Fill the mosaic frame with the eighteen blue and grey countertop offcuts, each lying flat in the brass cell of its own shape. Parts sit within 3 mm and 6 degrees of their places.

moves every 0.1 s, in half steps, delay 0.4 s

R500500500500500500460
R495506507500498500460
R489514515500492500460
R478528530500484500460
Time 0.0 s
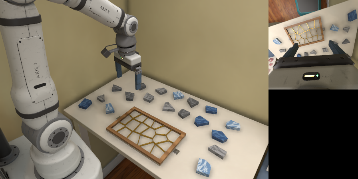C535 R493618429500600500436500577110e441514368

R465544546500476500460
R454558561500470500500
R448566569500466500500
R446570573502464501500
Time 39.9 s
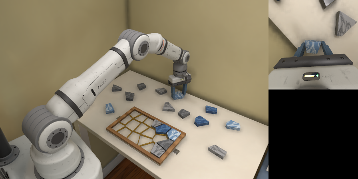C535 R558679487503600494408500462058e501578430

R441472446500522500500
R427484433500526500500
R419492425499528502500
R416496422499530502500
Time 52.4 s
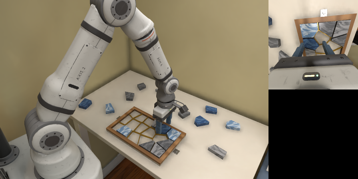C535 R533671421500600499436499423065e489534393

R565510570
R548510550
R530506531
R513502515
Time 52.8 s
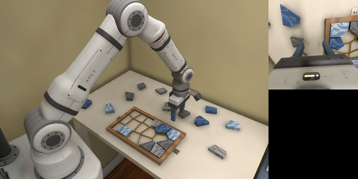C535 R551672440500600499436499423065e497545402

R505500504
hold
hold
hold
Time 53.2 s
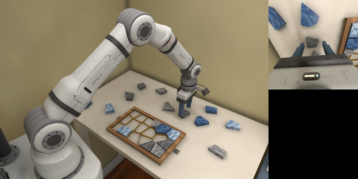C535 R560674450500600499436499423065e503555408

R498508499
R498516499
R501520498
R501518498
R498514499
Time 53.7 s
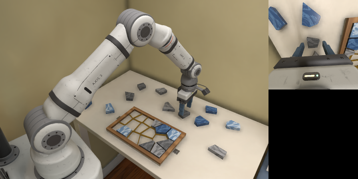C535 R560674450500600500436500423065e503555409

R498508499
R500504500
hold
hold
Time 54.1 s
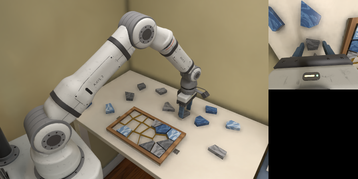C535 R560678450500600500436500423065e504557409

R500500500502498501460
R500500500502498501460
R500500500500500500460
R500500500500500500460
R500500500500500500460
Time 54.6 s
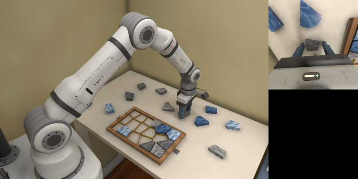C535 R560679450500600500436500423065e504558410

R500500500500500500490
R498498499500500500490
R498490499500500500490
R498478499
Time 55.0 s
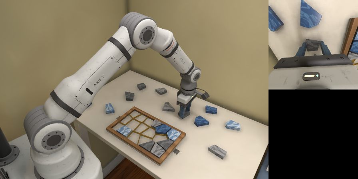C535 R560679450500600500437500422050e505558409

R487466501
R470462500
R445466500
R424474499
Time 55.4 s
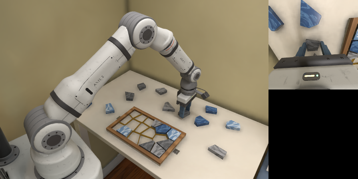C535 R560678450500600500437500423050e504558409

R406484500
R395492500
R393498501
R393500501
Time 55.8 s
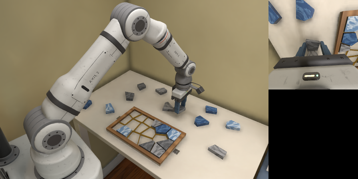C535 R551671450500600500437500423050e499551408

R392500498
R393500499500502500500
R402504499
R415508500
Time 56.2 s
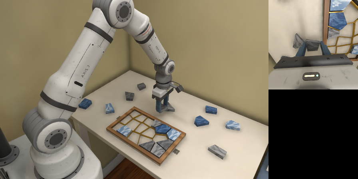C535 R529669450500600500437500423050e487541408

R439508499
R461506500
R480504500
hold
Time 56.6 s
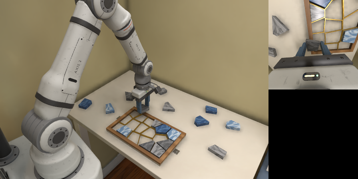C535 R506670449501600500436501423050e476535409

hold
hold
R500504500
R501510498
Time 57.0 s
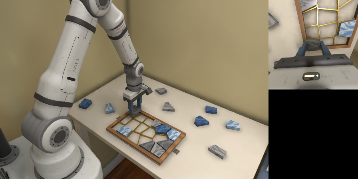C535 R499672449500600500436500423050e471533410

R501514498500498500500
R500516500
R500516500
R500514500
R500510500
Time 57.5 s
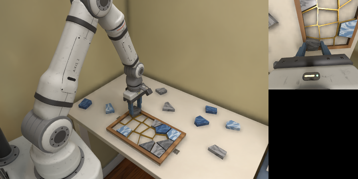C535 R499673449500600500436500423050e472534411

R500506500500500500510
R500502500500500500506
hold
hold
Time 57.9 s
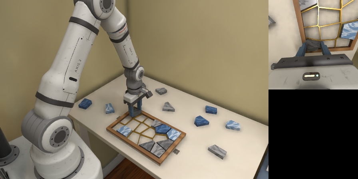C535 R499676449500600500437500423050e474536413

R500498500
R500488500
R501478503
R509478510500502500500
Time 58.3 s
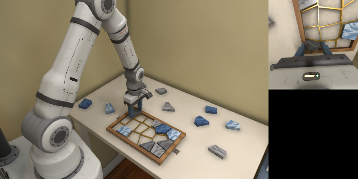C535 R499677449500600500437500423056e474537414

R518482523500506500508
R535486546500508500500
R549488563500512500500
R560494577500514500500
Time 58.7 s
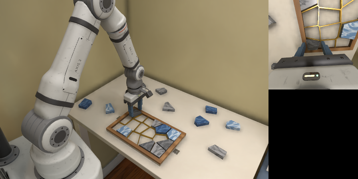C535 R499675449500600500437500423056e473535412

R565498585500516500500
R567500591500518500500
R567500591500518500500
R568502589502516501500
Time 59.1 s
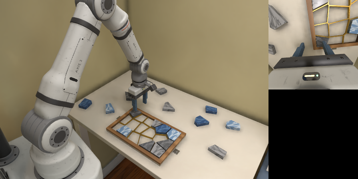C535 R506671458500600500432500427064e475538414

R569504587503516499500
R563508580501516498500
R554510572501514498500
R538510552501510498500
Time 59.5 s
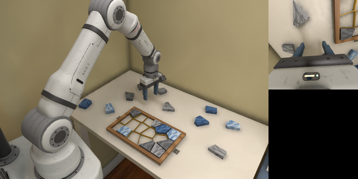C535 R521671478500600499423499436064e482549423

R525506533
R511502516502502501500
hold
hold
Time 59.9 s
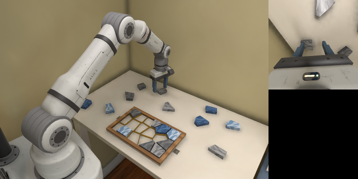C535 R534673496500600500416500445064e488565432

R501498498501500498500
hold
R500500500
R500502500
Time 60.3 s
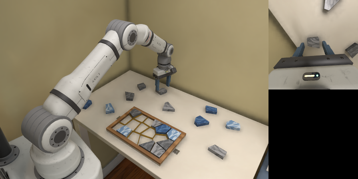C535 R537674500499600500415499448064e490570434

R500508500
R500516500
R500520500
R500518500
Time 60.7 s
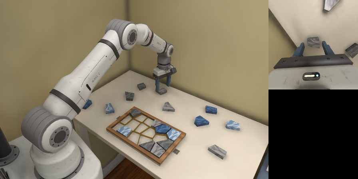C535 R538673500500600500415500448064e490570434

R500512500
R498508499
R498506499
R500502500500502500460
